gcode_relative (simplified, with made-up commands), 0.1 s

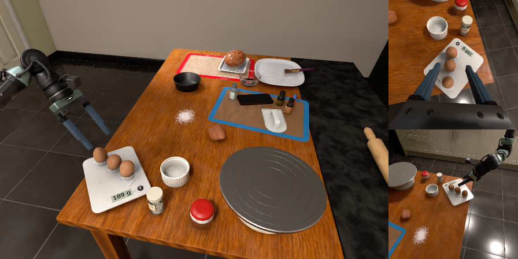R 435 70 150, 31 -50 -81, -85 -52 0, 60. Camera 399 -504 606, 41 65 -64, 85 -53 0

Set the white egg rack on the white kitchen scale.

M2
